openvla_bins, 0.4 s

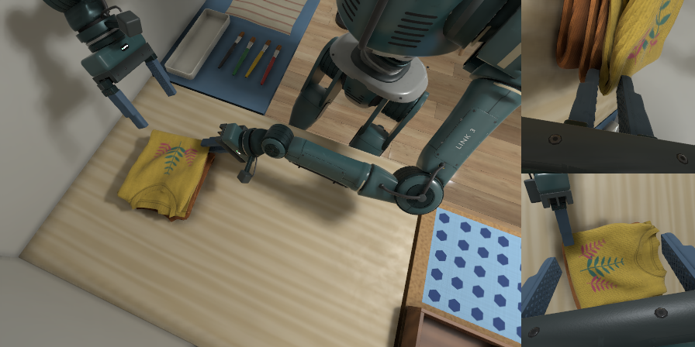R -204 -134 511, 39 68 62, -27 73 -63, 100. L -137 -74 701, -84 -1 54, -48 -44 -76, 20. Base. Camera 684, 1 -38 -93

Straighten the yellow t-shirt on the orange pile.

128 128 128 128 128 128 233 133 128 126 127 127 128 61 128 128 128
